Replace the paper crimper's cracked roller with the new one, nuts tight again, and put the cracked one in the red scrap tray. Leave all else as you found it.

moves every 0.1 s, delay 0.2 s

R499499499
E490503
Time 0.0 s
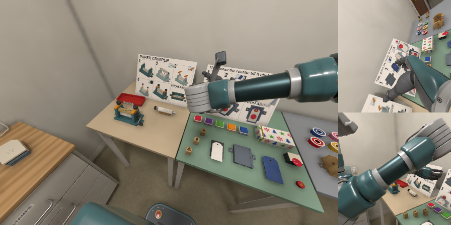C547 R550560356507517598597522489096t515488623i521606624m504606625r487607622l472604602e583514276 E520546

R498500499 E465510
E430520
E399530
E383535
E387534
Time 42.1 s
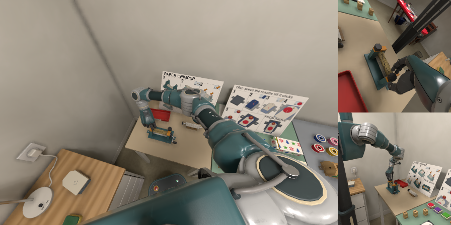C558 R472669334501600501528500404034t515522624i524571625m506571625r490541565l478540558e525592320 E483557

R499499498500556501500
R500499498500555501500l501499501
R499499498500555501500e553507488
R499499498501555501500
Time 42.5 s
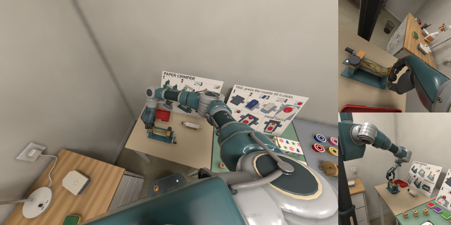C558 R472669335501600500453500412034t515522624i524571625m506571625r490540566l478540559e543596319 E483557

R499499498501552501500
R499500498501549501500
R498500498500547501500e528511480
R497499497500546501500e521529468
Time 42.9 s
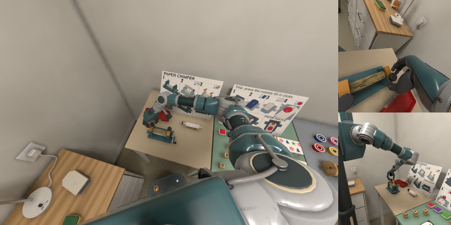C558 R472668335501600499406501467034t515522624i524571625m506571625r490540566l479539560e563598314 E483557

R498499497501547501500e513539460
R499500498501548500500
R499500499501549500500
R498500499501551500500
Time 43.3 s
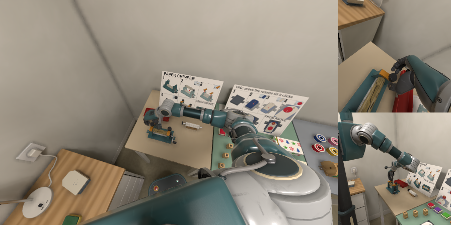C558 R472669335500600498403500523034t515522624i524571625m506571625r490540566l479539560e571607303 E483557

R498499499502554499500
R498499499502555499500
R499499499501556499500
R499500498501556499500
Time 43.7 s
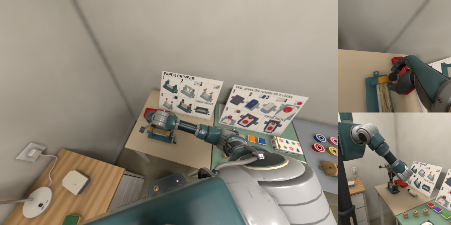C558 R472669335499600499449501586034t515522624i524571625m506571625r490540566l479539560e566621289 E483557

R499499498501556499500t500504500i500496500m500496500e444516483
R499499498501555499500t500505500i500495500m500495500
R499498499501549498500t500505500i500495500m500495500
R499499497500529498500t500505500i500495500m500495500e466501496
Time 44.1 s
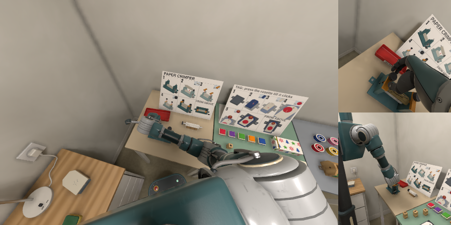C557 R472669336498600500523501597030t515524624i524569625m506569626r490540566l479539560e546632278 E483557

R499499498500509499500t500505500i500495500m500495500
R500499499500497499500t500502500i500499500m500499500
R499499498500488499500t501506498i499498499m500497498l500500499
R499499498500470499500t501513496i499495498m500495497r500500497l500500498
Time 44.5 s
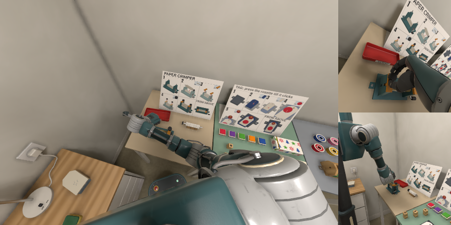C558 R473669335499600500554500584022t515527625i524564626m506564626r490540566l479539560e533633276 E483557

R499499499500455500500t501518494i499491497m500491496l501500497
R499499499500447500500t501516495r500500497e558487519
R499499499500445501500i499491497r500500497l501500497
R498498499500445501500r500500497
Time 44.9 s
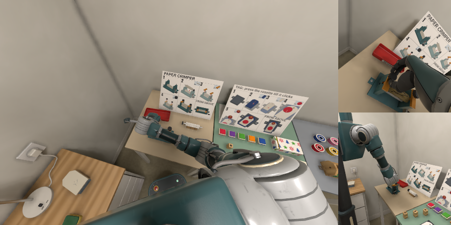C558 R472669335500600500513500599019t515530624i524565625m506564625r490540563l479539557e544632278 E483557

R498498498500445501500r500500497l500500498
R498498498500445500500t501516495i498491498r500500497l500500498
R498498498499446500500e529459539
R498498498499449501500r499501498l500501498
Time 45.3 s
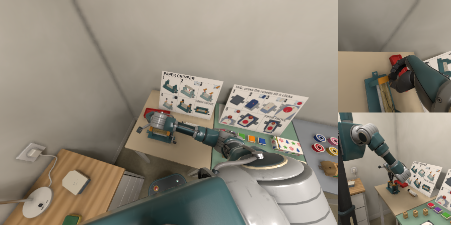C558 R472669335500600500441500581019t515530624i524564625m506564625r491540560l479539554e564623287 E483557

R499499498499452501500
R499498498499453501500
R499498498499454500500i499492498r500501499l500501499
R499499498500453500500
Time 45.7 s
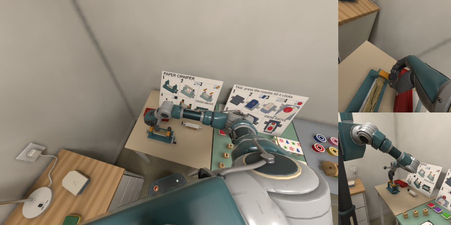C558 R471669335501600500405501531019t514529624i523564625m506563625r490540558l479540552e571608302 E483557

R499499498500451500500
R499498497499448500500m500493498r500502499l500501499
R499498497499446500500
R499499497499445500500
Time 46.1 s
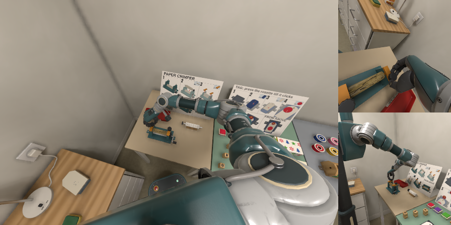C558 R472669335501600500409501459019t515529624i524564625m506563625r490541557l478541551e564601311 E483557

R499499497500445500500e446489515
R499499497500445499500
R499499497500445499500e446484510
R500499497500445499500
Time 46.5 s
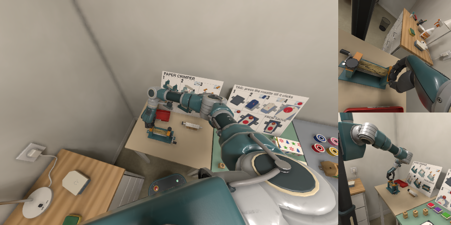C558 R472669334500600500462500408019t515529624i523563625m506563625r490543556l478542551e546599317 E483557

R500499498500445499500
R500499498501445499500e460488499
R500499498501446499500
R500499498501455499500t500510498i500496499m500497499
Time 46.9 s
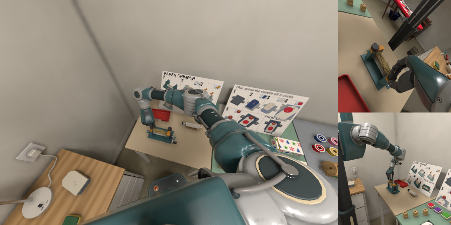C558 R472668334500600500536500407019t516528624i524563625m506562625r490543556l478542551e527593319 E483557

R500499498500474499500t500501500i500499500m500499500
Rt500499500i500501500m500501500
R500499499501498500500t499499500i499501500m500502500
Rt499499500i500502500m500503500
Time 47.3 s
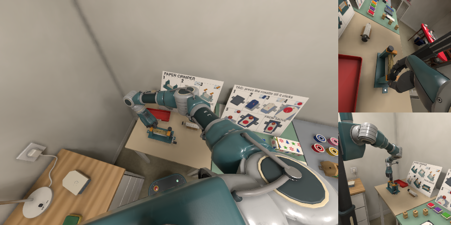C558 R472669334500600500576500435021t516527625i524564626m506562626r490543556l478542551e519590320 E483557

Rt499498500i500503500m500503500
Rt499494500i500506500m500507500r500498502l500499501
Rt499496500r500498506l501498505
Rt500499500r500500505l500499504
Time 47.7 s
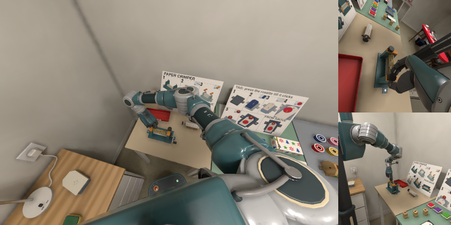C558 R472668335500600501577500436027t516525625i524567626m506566626r490543556l478542551e519590320 E483557

R499500498500502500500r500500503l501498504
R499500498500519500500r500500502l501498503
R499500499500540500500l501499503
R501500500500553500500r500500502e523508502
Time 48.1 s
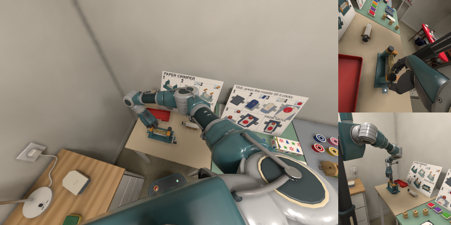C558 R472669335500600501576500435034t515522625i524571626m506571626r490541561l478540555e519590320 E483557

R501500499500555500500r500500502
R500499499500555500500l500500501
R500499498500555501500r500500502l500500501e547510498
R500499498501556501500
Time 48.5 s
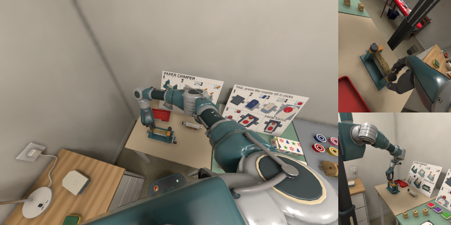C558 R472668335501600500515500401034t515522625i524571626m506572626r490541564l479539558e527593320 E483557

R500499498501556501500r500499501
R500500499500556501500
R499500499500555501500e550506486
R499499498500553501500
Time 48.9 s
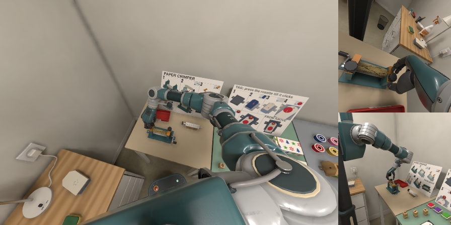C558 R472668335501600500441501419034t515522625i524571626m506572626r490540566l479539559e547597318 E483557

R499499498501550501500
R499499497501547501500e532508481
R498499497501545501500e523518476
R498500497501545501500
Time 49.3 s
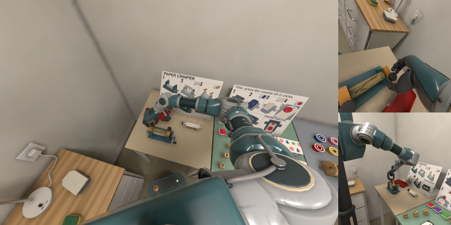C558 R472669335501600499402501478034t515522625i524571626m506572626r490540566l479539559e565599312 E483557

R499500498501545500500
R498499498501545500500
R497499498501548500500
R498500498501552500500
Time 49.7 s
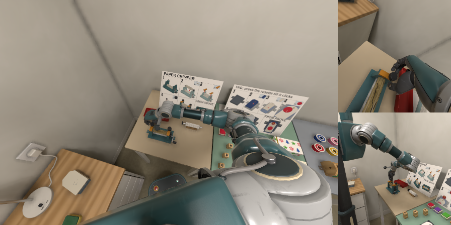C558 R472669335500600499405501532034t515522625i524571626m506572626r490540566l479539559e572606303 E483557

R498499499502555500500
R499499499502556499500
R499499499501556499500
R499500499501556499500t500502500i500497500m500498500
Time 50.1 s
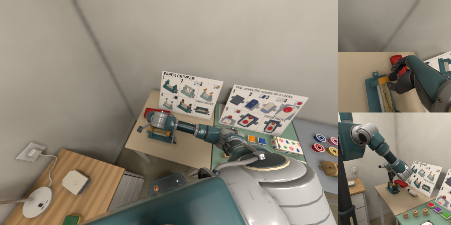C558 R472669335499600499457500590034t515522625i524571626m506572626r490540566l479539559e565621290 E483557

R499499498501556499500t500506500i500493500m500494500e441516481
R499499498501555499500
R499499498501539499500t500506500i500493500m500494500
Rt500501500i500493500m500494500
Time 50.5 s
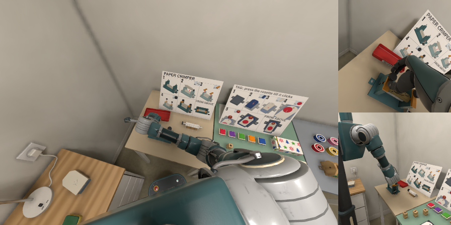C558 R472669335498600500532501595026t515526625i524567626m506568626r490540566l479539559e545631280 E483557

R499499498500501498500t500502499i500497499m500498499
R499499498500494499500t501509497i499495497m500495497r500500499l500501499
R499499498500480499500t501517495i498493497m500494496r500500497l500500498
R499499498500462500500t501518495i498491497m500492497l501500497e542495512
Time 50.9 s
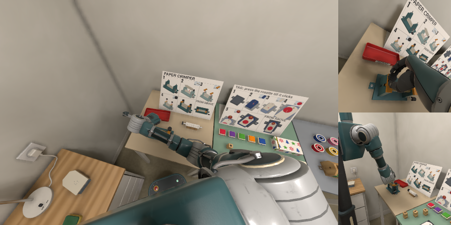C558 R472669335499600500553500585022t515527625i524564626m506565626r490540566l479539559e534632277 E483557

R499498499500449500500t501516495r500500497l501501497
R499498499500445500500r500500497l501501497
R499498499500445500500i499490497e553476524
R499498498500445500500r500500497l500500498
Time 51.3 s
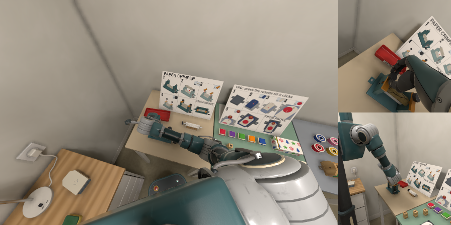C558 R472669335499600500513500599020t516530624i524564625m506564625r491540563l479539556e548630281 E483557

R499498498499445500500l500500498
R499498498499445501500r499501497l500500498
R499498498499448501500
R499498498499451501500
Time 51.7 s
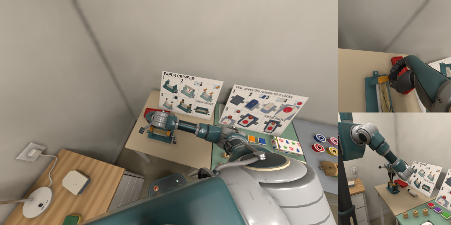C558 R472669335501600500434501575019t516530624i525563625m506564625r491540559l479540553e566620291 E483557

R499498498500454500500m500492497r500501499l500501499
R498498498500455500500e493466533
R499499498499456500500e485466534
R499498499499454500500t502514496i498493498r500501499l500501499
